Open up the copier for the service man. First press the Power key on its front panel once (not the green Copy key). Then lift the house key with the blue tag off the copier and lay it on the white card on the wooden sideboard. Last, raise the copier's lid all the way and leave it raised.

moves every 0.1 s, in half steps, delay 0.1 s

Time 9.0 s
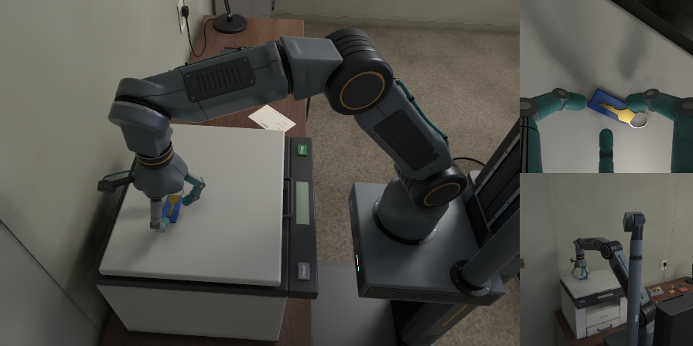C550 R459659355500600500509500600051t500466635i529516635m471516635e536589372

R502516501
R502508501
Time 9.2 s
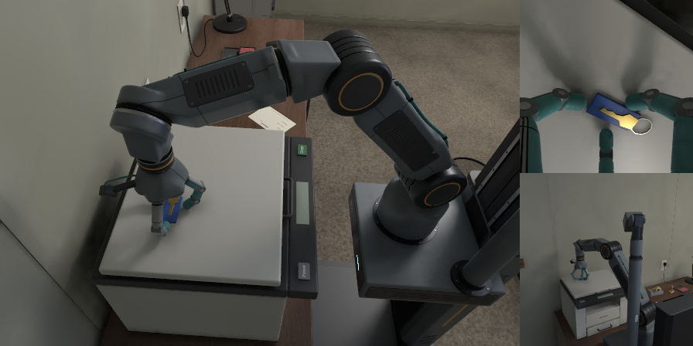C550 R459662355500600500509500600051t500466635i529516635m471516635e535590372

hold
hold
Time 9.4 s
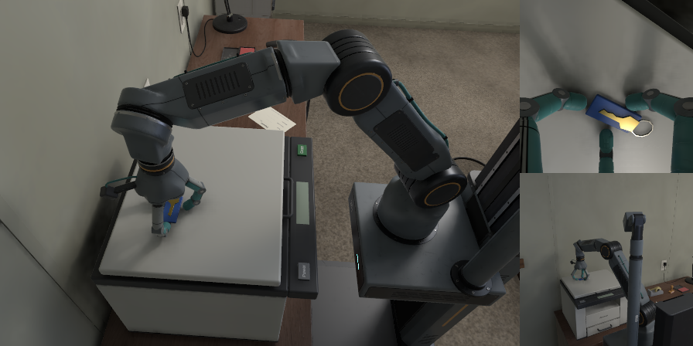C550 R459662355499600500509500600051t500466634i529516635m471516634e535590372

Rt500505498i496498498m504498498
hold
hold
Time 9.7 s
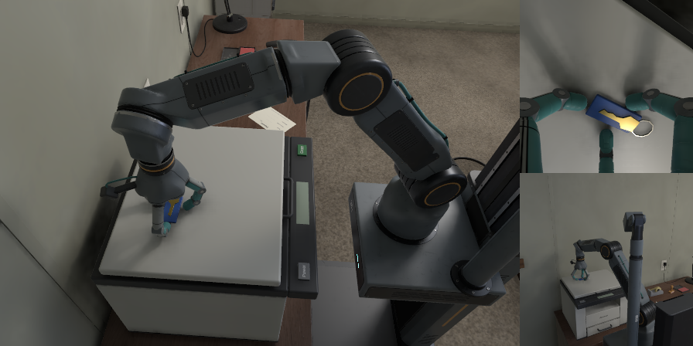C550 R459662355500600500509500600049t500467634i529516634m472516634e535590372

Ri495497500m505497500
hold
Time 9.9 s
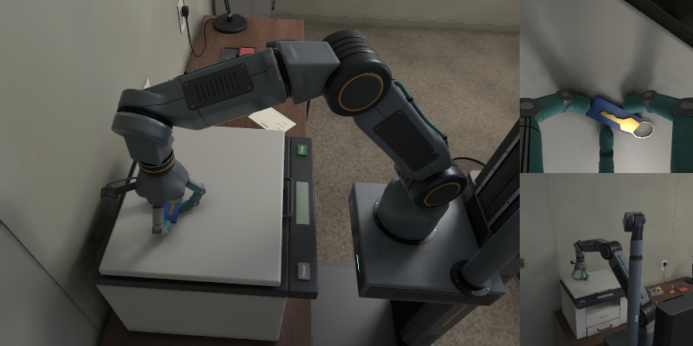C550 R459662355500600500509500600042t500471632i526515633m475515632e535590372

Rt500501500i496498500m504498500
Rt500496501i496498500m504498500
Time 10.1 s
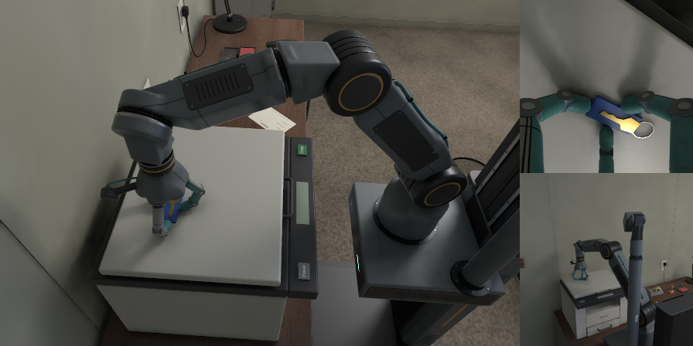C550 R459662355500600500509500600038t500471632i523513633m477513632e535590372

Rt500503500i498499499m502499499
Rt500505498i495498497m505497497
Ri495498497
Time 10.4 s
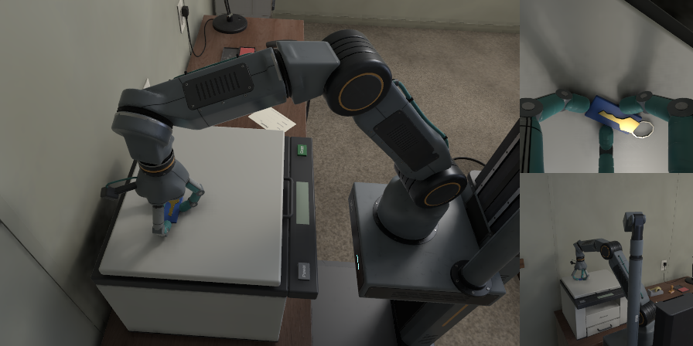C550 R459662355500600500509500600037t500471633i523512633m478512633e535590372

hold
R501492503
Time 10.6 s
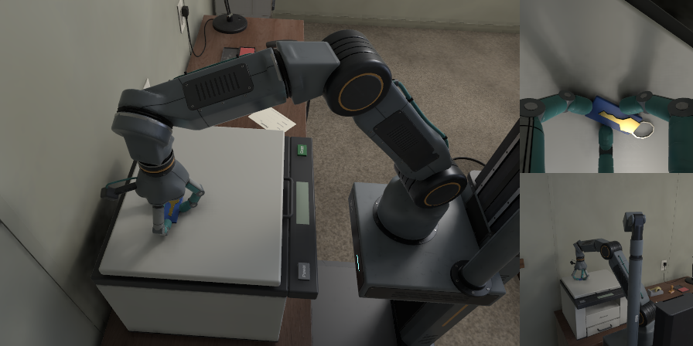C550 R459662355500600500509500600036t500473632i523512632m478512632e535590372

R501482503t500503500m505498498
R501472503t500502500
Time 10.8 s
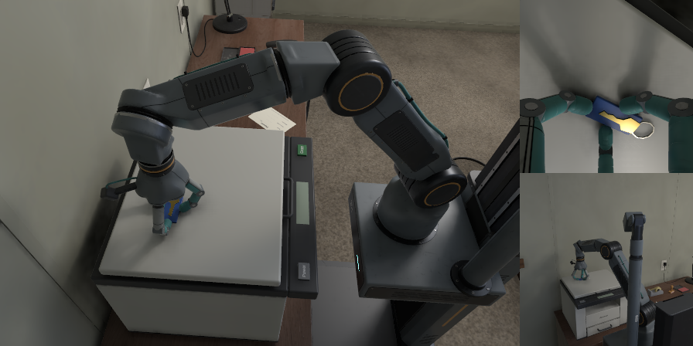C550 R459662355500600500509500600035t500474632i523512632m478512632e535590372

R502464501
R502454501i494498497m506499497
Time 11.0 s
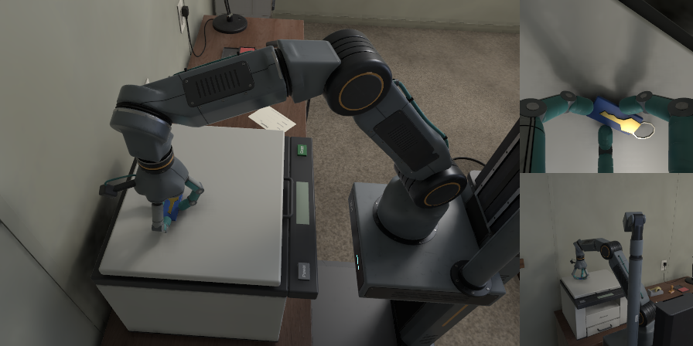C550 R459660355500600500509500600035t500474632i523512632m478511632e535589372

R502446501
R502448501
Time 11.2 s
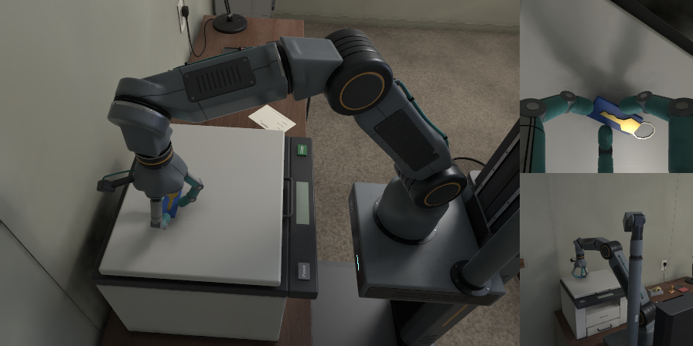C550 R459656355500600500509500600035t500474632i523512632m478511632e536589372

R501456503m506500497
R501472503
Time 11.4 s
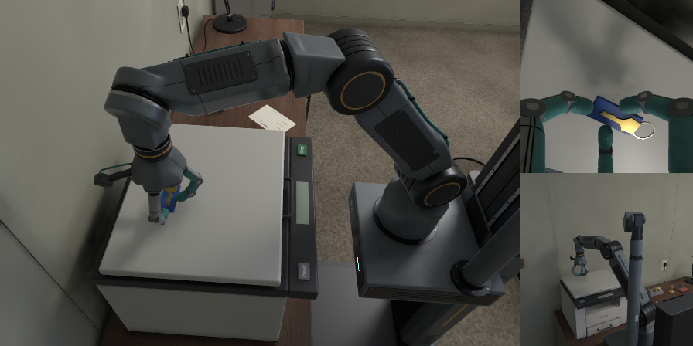C550 R459653355499600500509500600035t500474632i523512632m478511632e536589372

Rm506500498
Ri494499498
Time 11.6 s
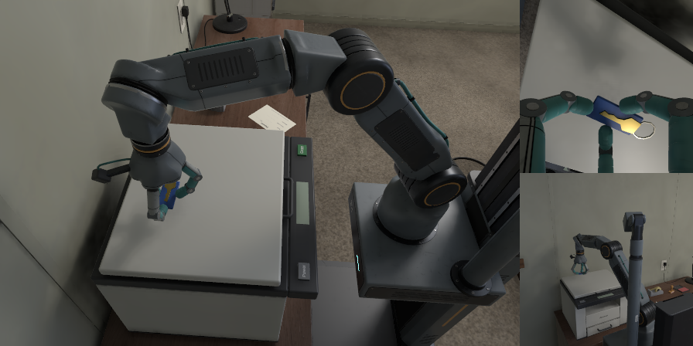C550 R459650355500600500509500600035t500474632i523512632m478512632e536589372

hold
Ri494499497
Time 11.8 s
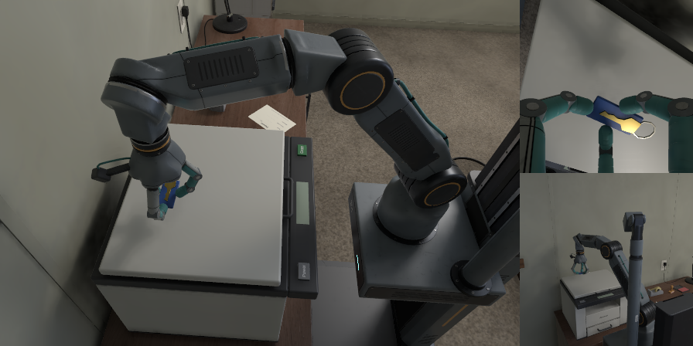C550 R459650355500600500509500600035t500475632i523512633m478512632e536589372

hold
R503498503
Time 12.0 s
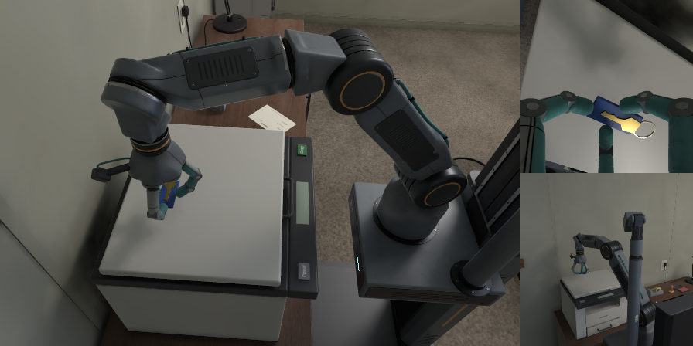C550 R459650355500600500509500600035t500475632i523512633m478512632e536589372

R508496517501500503500
R517492536501498507500
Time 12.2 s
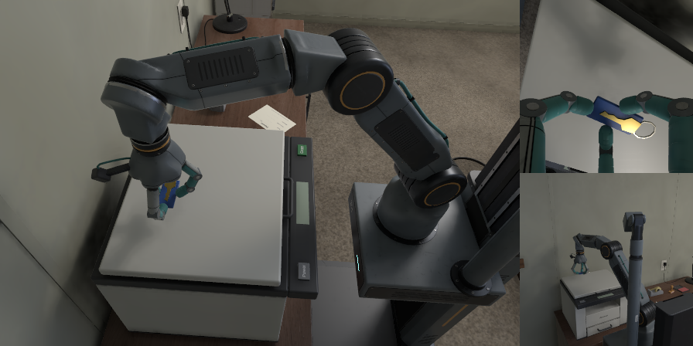C550 R459650355500600500509500600035t500475632i523512632m478512633e536589372

R529488565501496513500m507500497
R541484592502492520500
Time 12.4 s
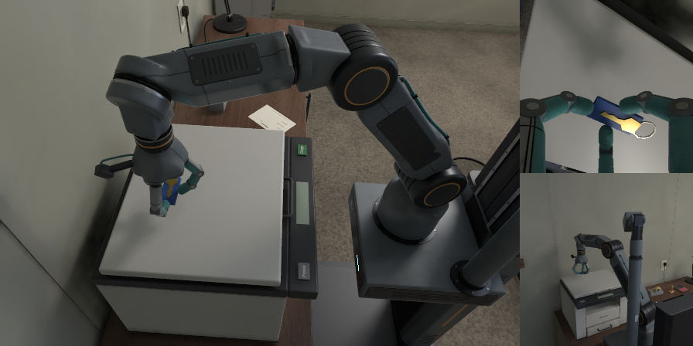C550 R460650358498600501508499600035t500475632i523512632m478512633e537588373

R551484614502490525500m506500497
R559484626503490528500
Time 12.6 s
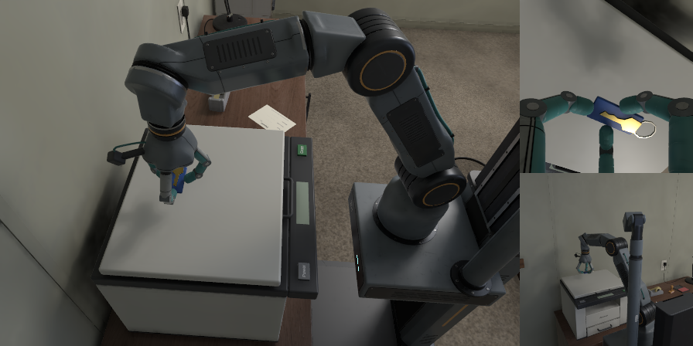C550 R463649365492600501506500600035t500475632i523512632m478513633e543583376

R562488634504490526500i493500497
R561492635506490522500
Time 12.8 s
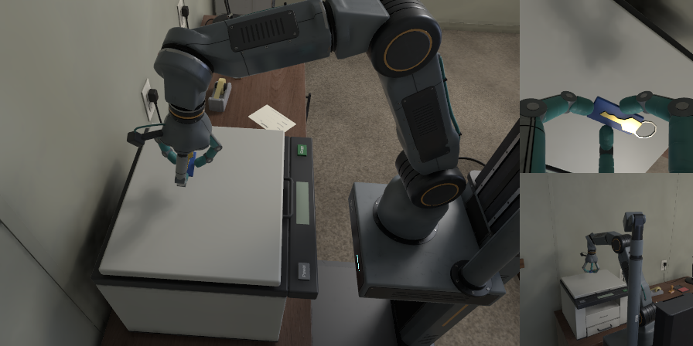C550 R468647377483599501503499600035t500475632i523512632m478513632e556575383

R561498637507490518500t500501499i495498498m505497498
R561502637509490515500
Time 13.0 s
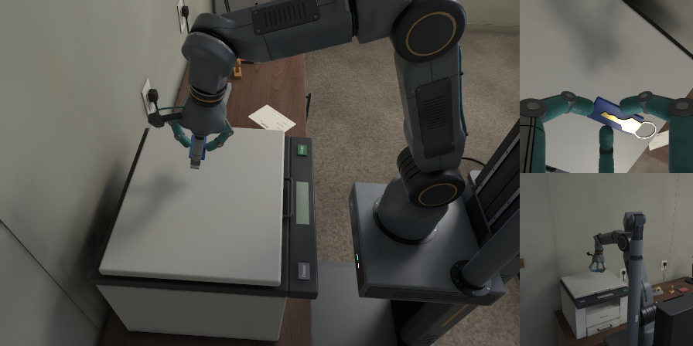C550 R472647388477597502500498600035t500475632i523513632m478513632e564572386

R561508637509490510500
R559514636510492507500
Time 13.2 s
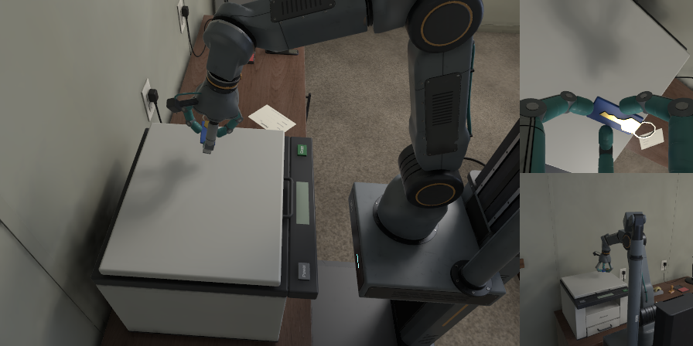C550 R477648399474596503497496600035t500475632i522512632m478512633e570570389

R557522636511492500500
R557530636512494498500m505499497
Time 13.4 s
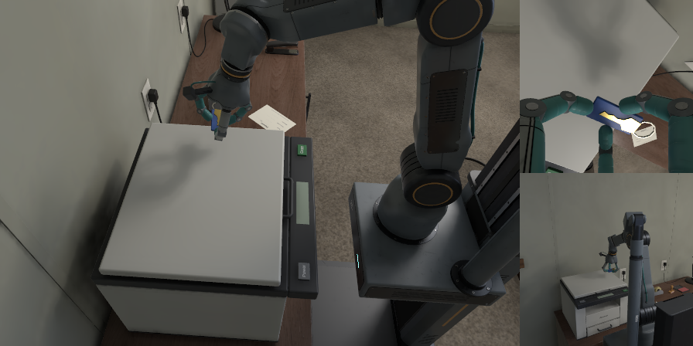C550 R481649410473596505495493600035t500474632i522512632m478512633e573569391

R556540633511494496500
R556550629511494494500
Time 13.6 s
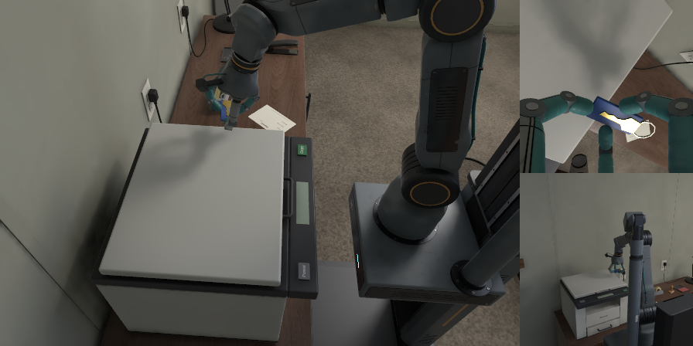C550 R485651418473596507494491599035t500474632i522512632m478512633e574569392

R553560625509494493500
R551568620508494492500
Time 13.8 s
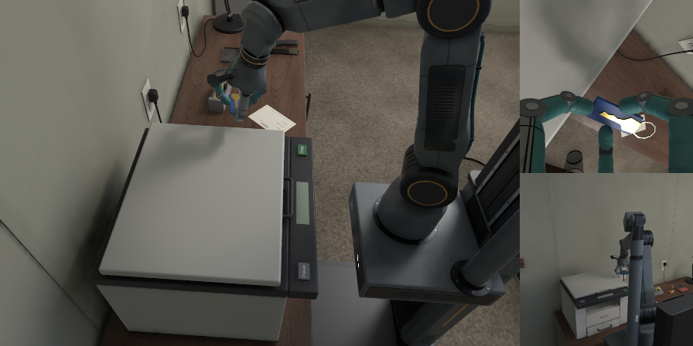C550 R490656430474596509491488599035t500475632i522512632m478512632e574570396

R548576616506496492500
R547584614504496491500
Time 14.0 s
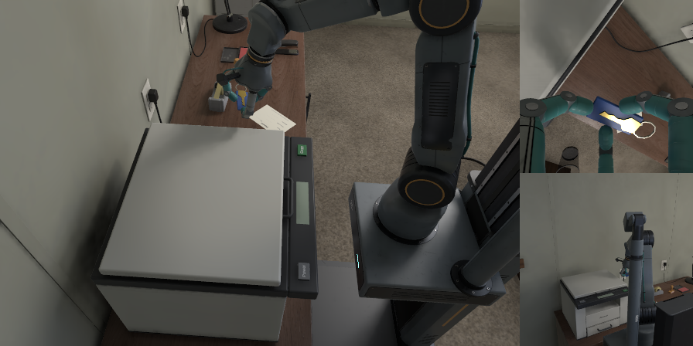C550 R494662439476597510489487599035t500475632i522512632m478512632e572570399

R546588611501496492500
R545592609501496492500
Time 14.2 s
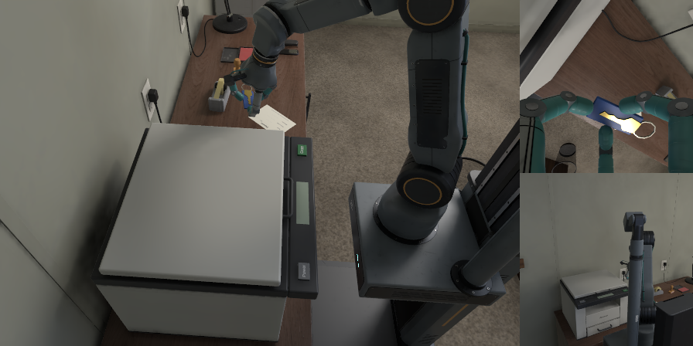C550 R496667446478597510488487598035t500475632i523512632m478512632e571571401

R544596604499496491500
R542600601499496491500
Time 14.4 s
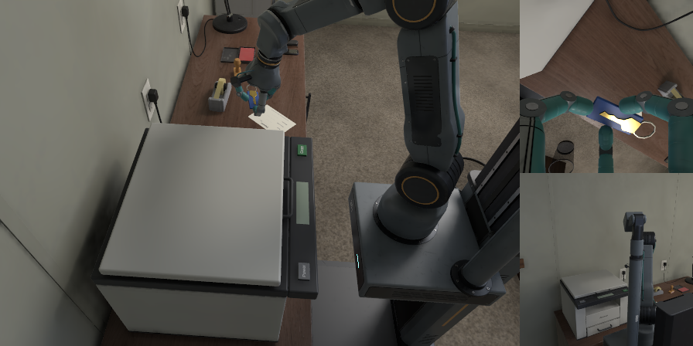C550 R500675455480597510487487598035t500475632i523512632m478512632e568573407

R542602599500498489500
R540604598500498489500
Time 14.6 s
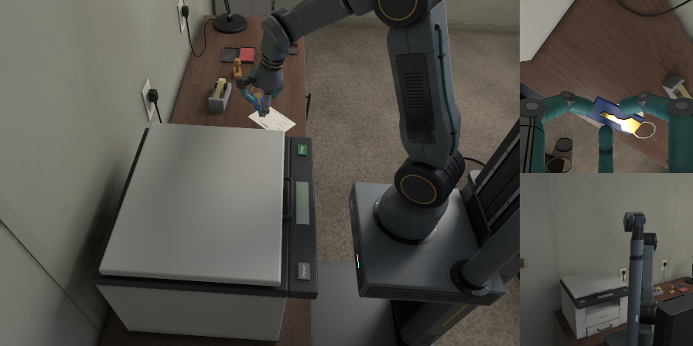C550 R503683463482598509485488598035t500475632i523512632m478512632e565576413

R541604596499498491500
R541604596499496491500
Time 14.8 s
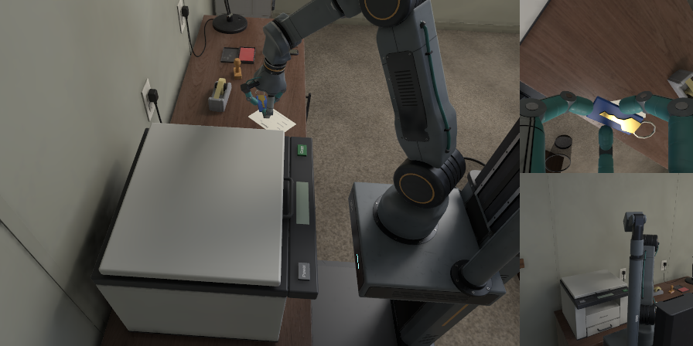C550 R506691470485599509485489598035t500475632i523512632m478512632e561580420

R541604596499496491500
R540604598499496491500
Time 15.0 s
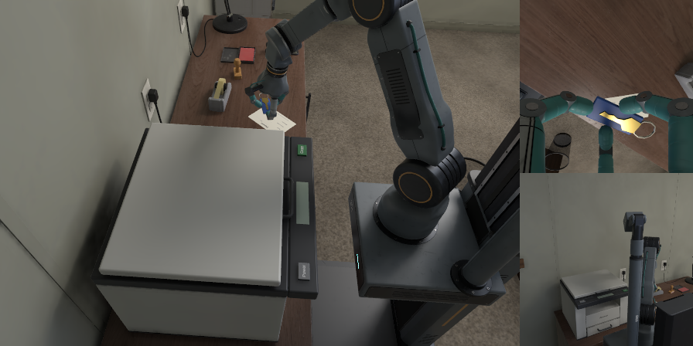C550 R510701480488599508483490598035t500475632i523512632m478512632e557587431

R540604598498498490500
R541602596498498490500
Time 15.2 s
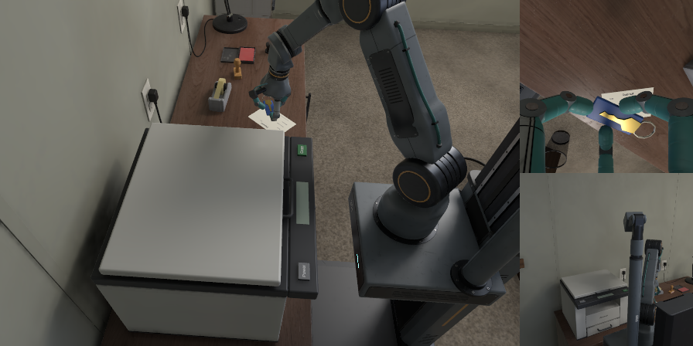C550 R513707486490599507482491598035t500475632i523512632m478512632e556590435

R537596590499498491500
R535588580499498491500m505499498
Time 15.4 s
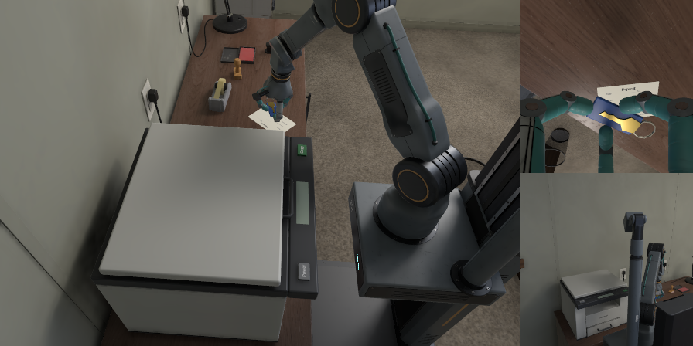C550 R516718495493600506481493598035t500475632i523512632m478512632e554600446

R527570564501498494500
R521552548
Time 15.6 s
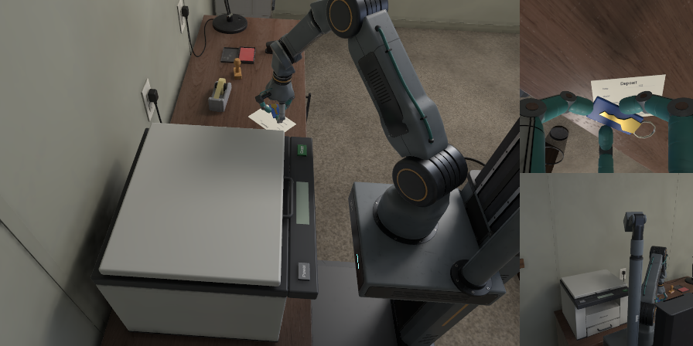C550 R518723500495600506480494598035t500475632i523512632m478512632e553603449

R512530527
hold
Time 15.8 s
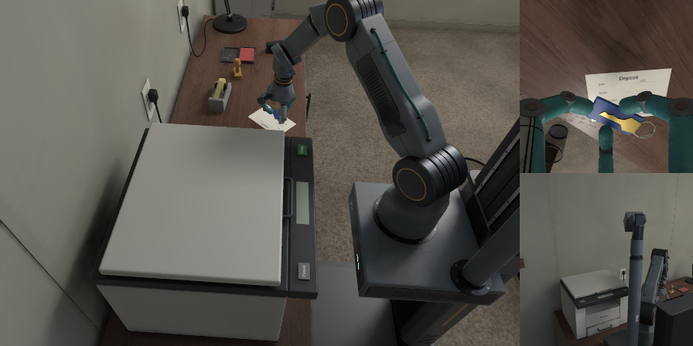C550 R520727504496600505480494598035t500475632i523512632m478512632e553609454

hold
hold
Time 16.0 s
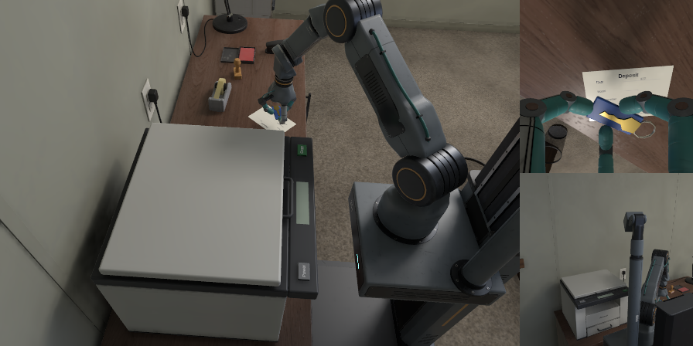C550 R521728505496600506480493598035t500475632i523512632m478512632e553609454

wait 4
R499496497
hold
hold
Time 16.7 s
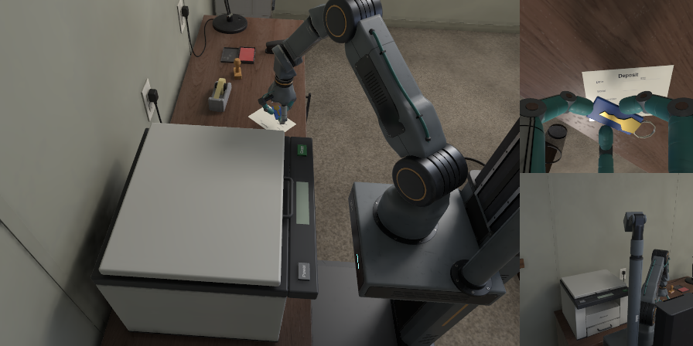C550 R520728505496600506480493598035t500475632i523512632m478512632e553609454

hold
R496512505497500497500
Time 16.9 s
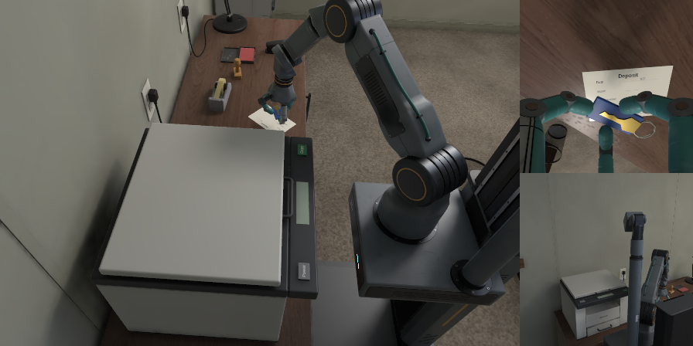C550 R520728504496600506480493598035t500475632i523512632m478512632e553609454

R491528511495500496500
R482550521492500494500
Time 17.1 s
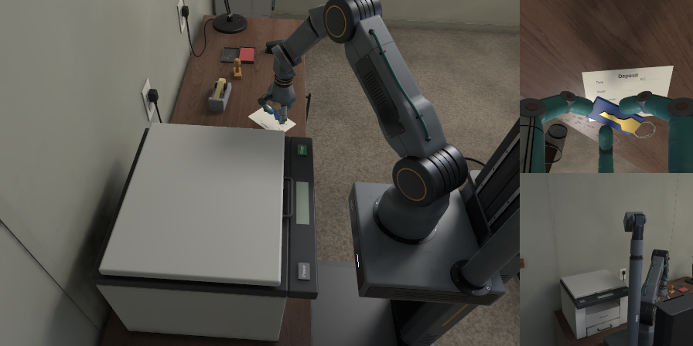C550 R520729505497600505480495598035t500475632i523512632m478512632e552611455

R479562524490500493500
R482564521
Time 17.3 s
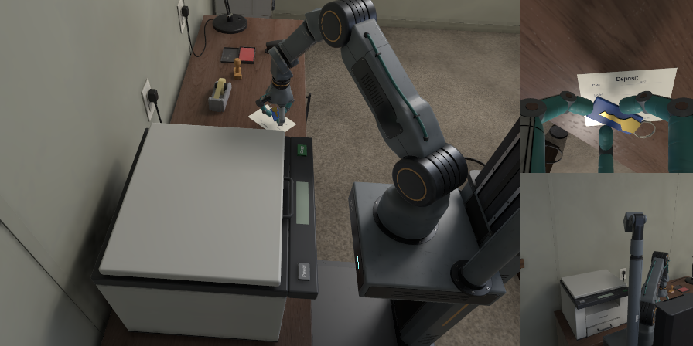C550 R518734507499600502480498598035t500475632i523512632m478512632e550617458

R490556513
R496544505
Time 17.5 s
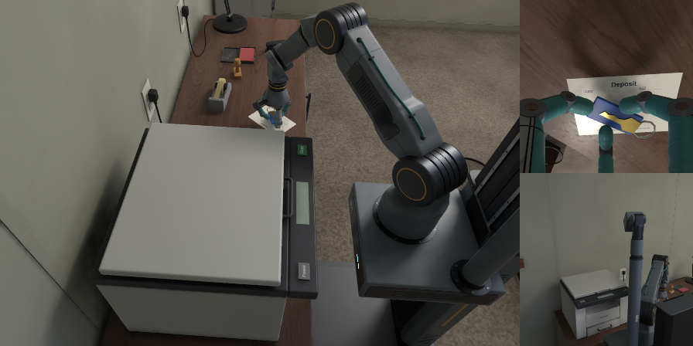C550 R517738508500600500480500598035t500475632i523512633m478512632e549620459

R500532500i495498497
hold
